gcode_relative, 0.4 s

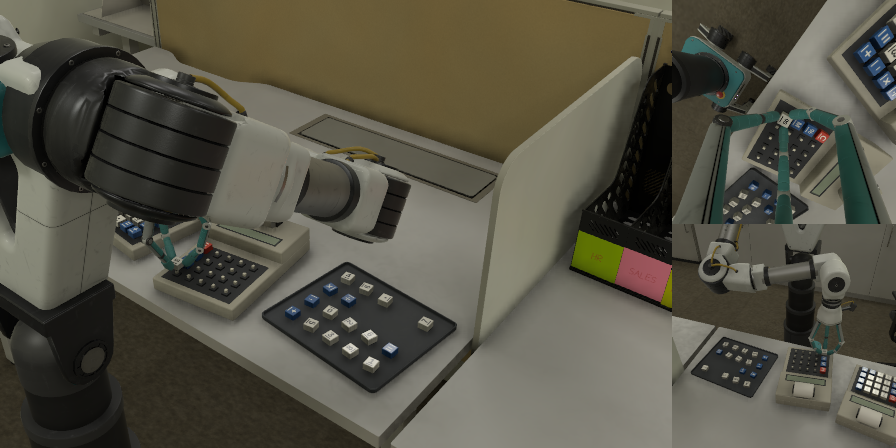R 332 175 60, -2 0 -100, 99 13 -2, 19, tips 0 -14 199, 15 7 199, -14 8 199. Camera -344 -670 821, 67 50 -55, 61 -79 1

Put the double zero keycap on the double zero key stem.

G91 G1 X-1.0 Y0.0 Z-6.9 A-0.1 B1.0 C-0.4 S3.7
